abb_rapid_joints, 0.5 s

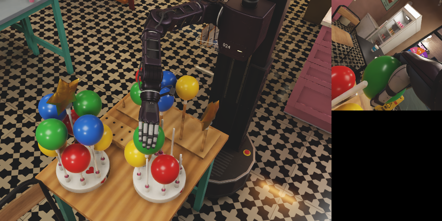R joints 103 17 -112 57 100 -23 2, 725 -12 368, 39 10 -92, 71 61 36, 81, tips 12 -14 102, 18 95 100, 3 93 105, -10 90 102, -24 87 86. Torso joints 696. Base. Camera 1254 356 1204, -58 -35 -74, -55 83 4
MoveAbsJ [103.2,17.1,-112.2,57.1,99.5,-23.3,1.5], vmax, fine, tool0;
g_MoveTo 80.6;
Set_thumb [12.4,-13.7,101.5];
Set_index [17.9,94.9,100.3];
Set_middle [3.2,92.6,104.8];
Set_ring [-10.3,90.1,102.5];
Set_little [-23.6,87.0,86.3];
Set_torso [696.2];
Set_base [0.0,0.0,0.0];

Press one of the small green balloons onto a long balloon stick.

MoveAbsJ [104.4,21.0,-117.0,66.5,75.4,-11.9,16.8], vmax, fine, tool0;
g_MoveTo 79.8;
Set_thumb [9.9,-5.1,103.4];
Set_index [17.3,90.7,102.0];
Set_middle [4.1,81.6,106.5];
Set_ring [-8.9,84.5,104.0];
Set_little [-23.5,87.0,86.6];
Set_torso [695.4];
Set_base [0.0,-0.1,0.0];
